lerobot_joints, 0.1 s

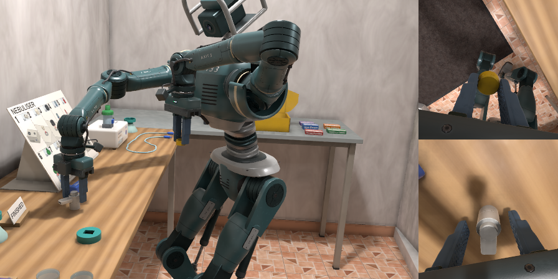R joints 86 -4 -110 48 -80 73 20, 554 21 38, 0 0 -100, -52 86 0, 54. L joints 136 51 -121 138 114 -75 83, 293 180 223, 1 0 -100, 13 -99 0, 28. Torso joints 382. Base. Camera 851 1189 522, -53 -81 -25, -85 53 4
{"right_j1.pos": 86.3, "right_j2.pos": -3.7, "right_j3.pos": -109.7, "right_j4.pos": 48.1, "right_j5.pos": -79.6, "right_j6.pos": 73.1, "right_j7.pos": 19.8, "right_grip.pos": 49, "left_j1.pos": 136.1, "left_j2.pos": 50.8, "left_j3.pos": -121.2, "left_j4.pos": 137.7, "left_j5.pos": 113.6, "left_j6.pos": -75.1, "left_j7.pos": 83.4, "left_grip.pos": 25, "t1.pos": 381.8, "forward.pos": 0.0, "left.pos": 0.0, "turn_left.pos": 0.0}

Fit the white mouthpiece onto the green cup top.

{"right_j1.pos": 84.8, "right_j2.pos": -4.2, "right_j3.pos": -110.2, "right_j4.pos": 46.9, "right_j5.pos": -80.2, "right_j6.pos": 72.0, "right_j7.pos": 19.4, "right_grip.pos": 49, "left_j1.pos": 136.1, "left_j2.pos": 50.8, "left_j3.pos": -121.2, "left_j4.pos": 137.7, "left_j5.pos": 113.6, "left_j6.pos": -75.1, "left_j7.pos": 83.4, "left_grip.pos": 0, "t1.pos": 381.9, "forward.pos": -0.1, "left.pos": -0.2, "turn_left.pos": 0.0}
